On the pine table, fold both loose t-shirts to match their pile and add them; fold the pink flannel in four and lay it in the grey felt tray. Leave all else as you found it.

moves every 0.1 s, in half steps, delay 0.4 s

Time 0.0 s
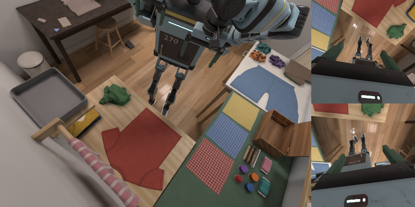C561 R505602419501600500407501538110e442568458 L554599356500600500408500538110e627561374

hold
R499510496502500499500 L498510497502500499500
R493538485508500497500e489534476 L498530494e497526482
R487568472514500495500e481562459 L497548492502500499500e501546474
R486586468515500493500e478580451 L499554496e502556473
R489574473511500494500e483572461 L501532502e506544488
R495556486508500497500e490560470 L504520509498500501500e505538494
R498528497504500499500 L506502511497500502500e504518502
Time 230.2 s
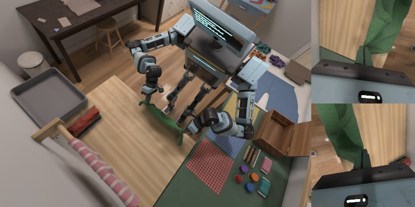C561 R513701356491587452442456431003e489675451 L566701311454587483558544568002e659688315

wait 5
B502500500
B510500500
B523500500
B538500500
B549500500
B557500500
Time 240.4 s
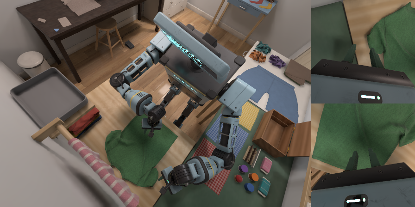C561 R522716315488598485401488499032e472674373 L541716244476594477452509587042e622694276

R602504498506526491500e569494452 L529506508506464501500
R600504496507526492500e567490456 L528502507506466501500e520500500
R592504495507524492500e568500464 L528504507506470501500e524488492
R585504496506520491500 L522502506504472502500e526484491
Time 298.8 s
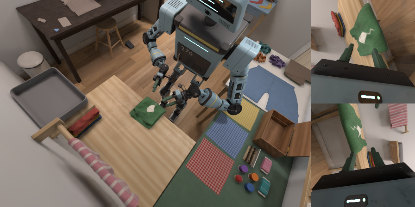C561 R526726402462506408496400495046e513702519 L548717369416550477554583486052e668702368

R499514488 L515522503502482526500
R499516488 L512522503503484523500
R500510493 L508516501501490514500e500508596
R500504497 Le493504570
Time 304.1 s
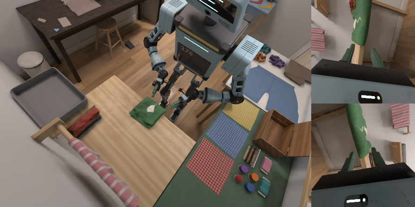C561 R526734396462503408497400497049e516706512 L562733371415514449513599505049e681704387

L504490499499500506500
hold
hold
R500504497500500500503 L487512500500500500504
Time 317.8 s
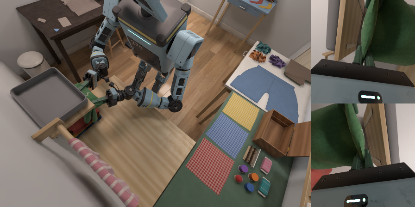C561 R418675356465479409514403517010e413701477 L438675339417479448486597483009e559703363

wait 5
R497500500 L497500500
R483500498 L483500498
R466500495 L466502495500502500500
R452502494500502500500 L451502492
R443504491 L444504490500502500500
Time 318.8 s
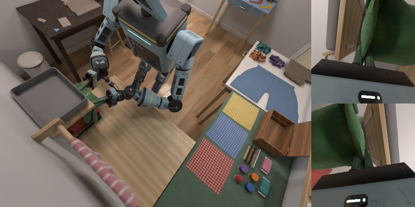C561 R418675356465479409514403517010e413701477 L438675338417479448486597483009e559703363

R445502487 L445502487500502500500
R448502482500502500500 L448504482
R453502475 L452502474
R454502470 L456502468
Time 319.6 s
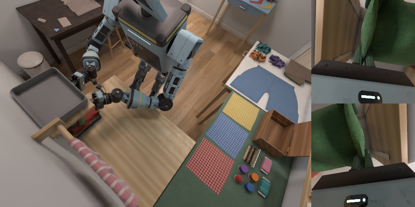C561 R398676349463479410514403517010e408697474 L418676331416479449486597483009e540701363

R468502471 L468502471e470480493
R476504478 L477504477e476488498
R485514484 L486516485502502499500e484496505
R490524490 L491526492e490500507
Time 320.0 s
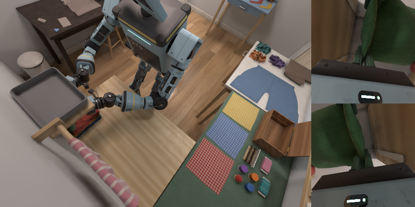C561 R388676340463479410514403517010e407695467 L409676323416478449485597483009e530697362

R495528494502500499500 L494530495502500499500
R496532498503500498500 L498530497
R499520498 L499518498502500499500
L500508500
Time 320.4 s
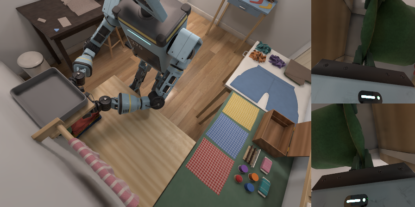C561 R385679336463479410514403517010e409695463 L405679319416479450486598483009e526695363

hold
hold
hold
hold
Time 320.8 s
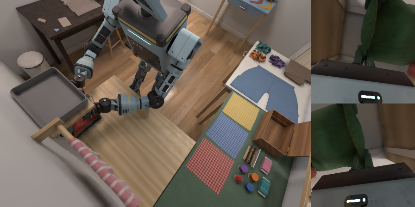C561 R384683336463480409513402516010e410696463 L405683319416480450486598484009e526695364

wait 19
R505506506502500499500 L504504505502500499500
R510512513503500498500 L510510510503500498500
R515516516505500496500 L515516516505500496500
R520516520506500495500 L519518521506500495500
R523522527508500494500 L525520526507500492500
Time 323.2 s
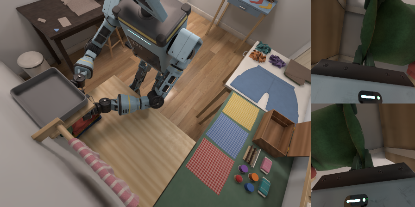C561 R384684336463481409513402516010e410696463 L405684319416481450487598485009e526696364

R528526534508500494500 L531524534507500492500
R535530539508500491500 L535528539510500493500
R537532539510500490500 L536532541511500492500
R535534539513500490500 L535534539512500489500
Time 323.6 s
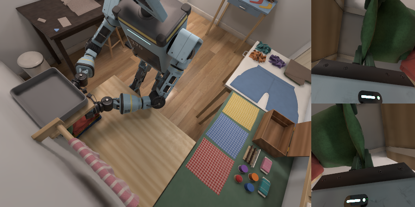C561 R388687340462486409510401511010e409697469 L408687323415486449490599489009e531699365

R532538536514500489500 L532538536513500488500
R530540533513500488500e489494528 L528540534513500488500
R527542529513500488500e490494523 L525540529513500488500
R521540524513500488500e495496519 L522538526514500489500
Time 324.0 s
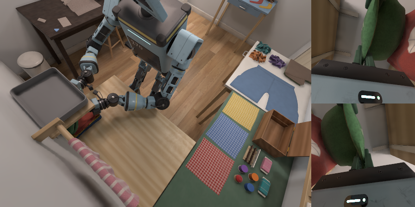C561 R395694349461495408503400504010e408698477 L416694331415495448497600496009e540702365

R519538521513498488500e497498515 L519536521514500489500
R516534518514500489500 L515536519512500489500
R514534515513500490500 L511532514512500489500
R510530510510500490500 L510530510513500490500
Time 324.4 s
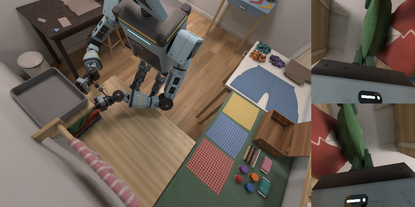C561 R401702356462508408494400494010e406697482 L421702338415508448506600506009e545703365

R508530507510500490500 L509528508511500492500
R505526506511500492500 L506526508508500491500
R504520505510500493500 L504520505507500492500
R502510503 L501512502505500496500
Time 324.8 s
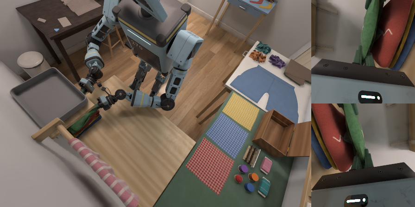C561 R404710359463520409487402484010e406697484 L425710342416520450514598516009e547704365

L500504500
hold
R499500498
hold
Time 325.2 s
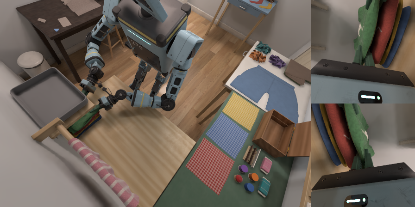C561 R405715361464528411481404478010e405696484 L426715343417528451519596522009e548704365

hold
hold
hold
hold
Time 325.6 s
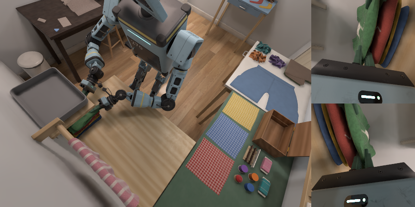C561 R405715361464528411481404478010e405696484 L426715343417528451519596522009e548704365

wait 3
R500496500500500500505 L499496498500500500505
R499492498500500500515 L499492498500500500517
R498488497 L498488497
R498486497500500500514 L498488497500500500512
R496488498 L498488497
R496492498 L499492498
L499496498
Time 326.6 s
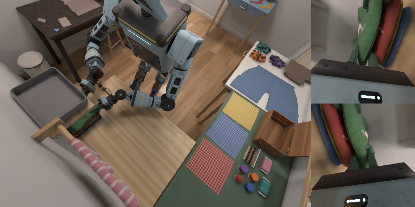C561 R405713360464528411481404478025e404696484 L426713343417528451519596522026e547703364

hold
R501500504 L504498499
R501498512 L510498503
R502496519 L518496504
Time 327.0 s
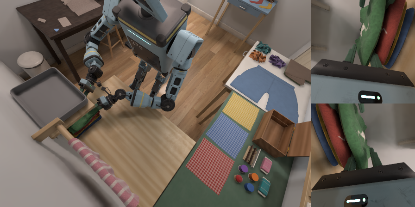C561 R404711360464528411481404478038e403695483 L425711342417528451519596522038e547703363

R503494523 L524494505
R502494529 L528494504
R503492530 L529492505
R504492532 L530492507
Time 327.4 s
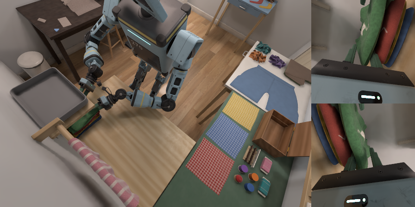C561 R405711362464528411481404478038e403694485 L427711343417528451519596522038e549703363

R504492532 L532492509e530496493
R504490535 L534492509
R506490538 L536488511
R509488541 L541486514
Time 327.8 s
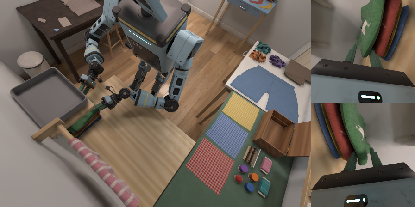C561 R405709369464528411481404478038e402693491 L433709344417528451519596522038e555703363

R512484542 L542484516
R512482539 L537484515
R511486532e489482526 L530486513
R506492518e492486513 L516490508
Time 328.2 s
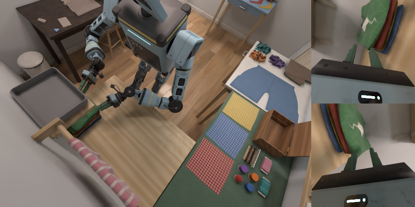C561 R406707377464528411481404478038e401691499 L442707347417528451519596522038e562702362

Re498496504
R500500500
hold
hold
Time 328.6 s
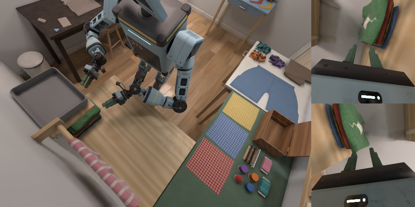C561 R409704383464528411481404478038e399687504 L448704350417528451519596522038e567702362

L501500502
hold
B500501500
B500503500
R500500500 B500506500
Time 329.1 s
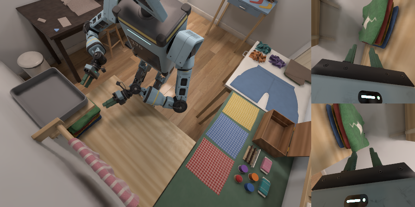C561 R409704384464528411481404478038e400688504 L448704350417528451519596522038e567702362

B499510499
B499513499
B500516499
B500519499
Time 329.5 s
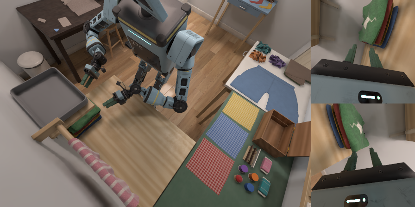C561 R409704383464528411481404478038e401688503 L448704350417528451519596522038e568702361

B499522499
B499525499
B499528499
B499530498
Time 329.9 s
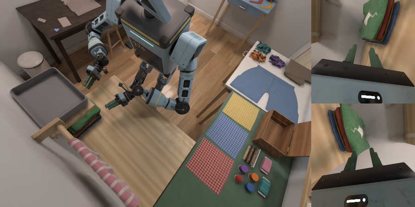C561 R414704380464528411481404478038e406688500 L453704346417528451519596522038e574702357

B499531498
B499533498
B499535499
B499537498
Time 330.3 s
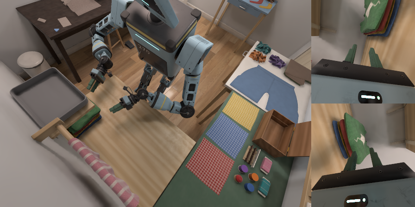C561 R423704374464528411481404478038e416688493 L462704340417528452519596522038e583702350

B499538498
B499539498
B499539498
B499539498
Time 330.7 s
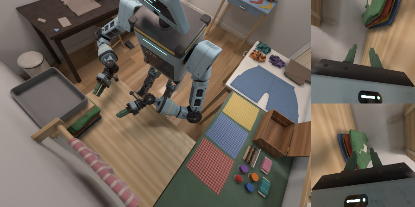C561 R434704366463528411481404478038e428688485 L473704331417528452519596522038e594702341

B499539498
B499539498
B499539498
B499538498
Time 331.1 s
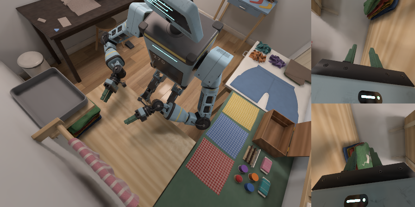C561 R447704356462528412481404478038e442688476 L486704322416528453519596522038e607702330

B499537498
B499535498
B499534498
B499532499
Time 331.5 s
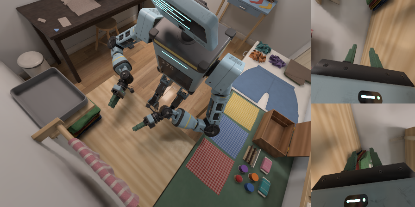C561 R460704346462528412480404479038e456688466 L499704312416528453520596522038e620702320

B499530499
B499527499
B499525498
B499522498
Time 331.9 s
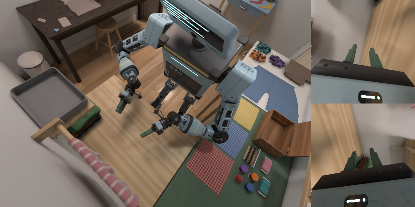C561 R472704338461528412480404479038e467688458 L510704303416528454520596522038e631702311

B500519499
B500516500
B500513500
B500510499
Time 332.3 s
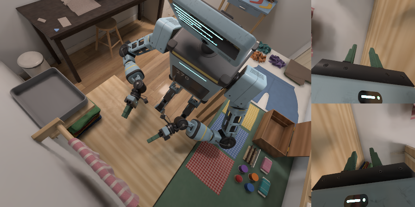C561 R480704331461528412480404479038e476688452 L519704296416528454520596522038e639702304

B500507499
B499504500
hold
hold
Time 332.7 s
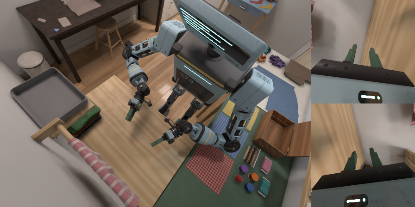C561 R485704327461528412480404479038e481688448 L524704292416528454520596522038e644702300

hold
hold
hold
hold
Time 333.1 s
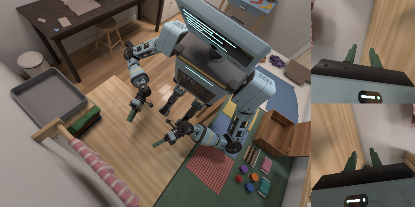C561 R487704327461528412480404479038e482688447 L525704292416528454520596521038e645702299

hold
B505500499
B518499498
B532499496
B538499495
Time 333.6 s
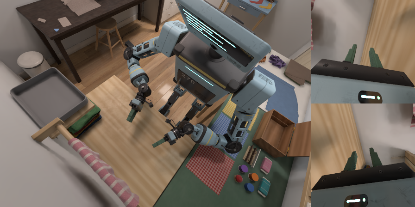C561 R487704327461528412480404479038e482688447 L525704292416528454520596521038e645702299

B534499495
B519499497
hold
hold
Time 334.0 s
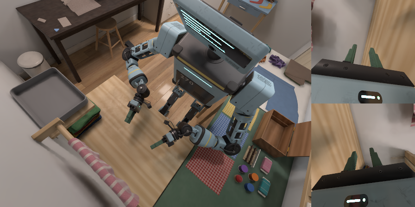C561 R480704321460527413480404479038e475688440 L518704286415528455520596521038e636702291

hold
hold
hold
hold
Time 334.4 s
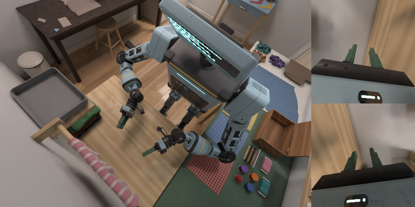C561 R474704316460528413480404479038e472688437 L512704281415528455520596521038e632702287

hold
hold
hold
R496492488494500505500 L499492488494498505500
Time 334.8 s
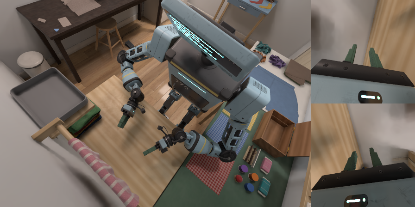C561 R475704317460528413480404479038e472688438 L512704281415528455520596521038e633702287

R493480475488500511497 L499484476488496511497
R493474465484500515500 L499478463484496515500
R493468458481500517500 L497474457481496517500
R489466453479500521500 L496470452479494521500
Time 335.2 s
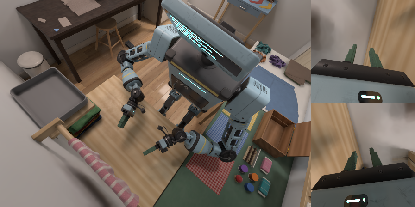C561 R475704316459527413480404480038e472688437 L512704281415527455520596521038e633702287

R487460450477500523500 L497468450477492523500
R488460451475498524500 L496466448475492524500
R486460452474498525497e521524459 L494464449474494525497
R483460455474500522500e520522457 L494466452474494522500e485512517
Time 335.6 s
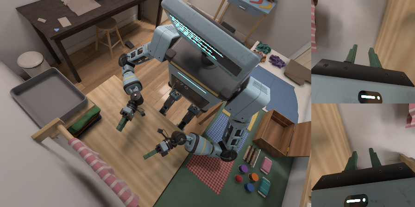C561 R473698308457511410491401492035e476694431 L512699273414511450508599509035e634703289

R484460459476500521500e519518455 L492468456476494521500e477508513
R483462465476500521500e514514459 L489468463477494523500e472506506
R481464469476500521500 L487468467477494523500
R479464473476502521500 L486466468477494523500
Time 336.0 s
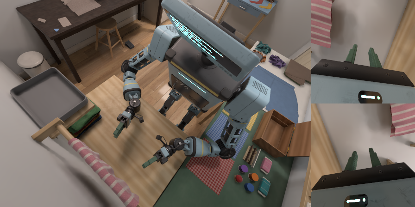C561 R470689297458486410509401511032e481699422 L511691262417486446490599490032e632706293

R479462473476502521500 L484464469477496523500
R481460475476502521500 L484462472477498523500
R481460475476502521500 L484462472477498523500
R482462476476502521500 L482462473477498523500
